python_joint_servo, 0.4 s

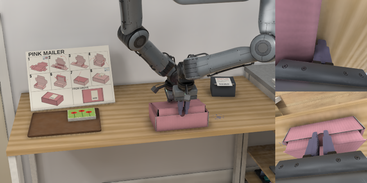R joints -18 -2 -48 84 46 -54 5, 235 6 837, 24 0 -97, 2 100 0, 15. L joints 23 1 -67 43 -7 -44 -20, 433 11 767, 30 -1 -95, 95 -2 30, 0. Torso joints 662. Base. Camera -1344 467 1585, 92 -15 -37, -18 -98 -2
right.servo_j([-0.318, -0.042, -0.846, 1.463, 0.798, -0.938, 0.083])
right.gripper.move(0.015)
left.servo_j([0.402, 0.009, -1.161, 0.757, -0.131, -0.773, -0.343])
left.gripper.move(0.000)
torso.move(0.662)
base.move(0.000, 0.000, 0.000)

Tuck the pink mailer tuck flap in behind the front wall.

right.servo_j([-0.288, -0.042, -0.851, 1.487, 0.829, -0.946, 0.050])
left.servo_j([0.403, -0.008, -1.201, 0.705, -0.067, -0.723, -0.344])
